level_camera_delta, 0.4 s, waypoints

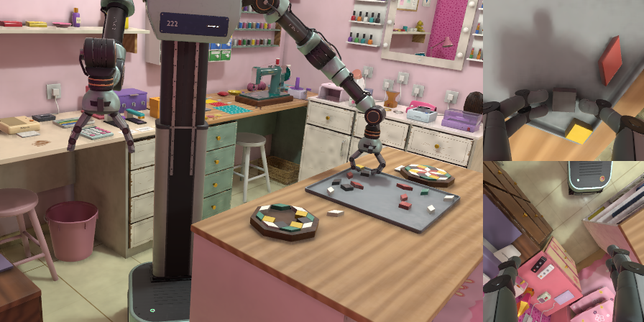R -327 387 1138, 0 100 0, 97 0 23, 126, tips 0 -75 146, 12 74 147, -12 74 147. L 543 614 1725, 1 100 0, -96 1 29, 40, tips 0 29 129, 12 -28 131, -12 -28 131. Base. Camera 629, 3 33 94, 100 -8 0

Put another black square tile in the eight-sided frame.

R500500500500500500500t500500500i500500500m500500500 L500499499500500500489t500495500i500507500m500507500 B500500501
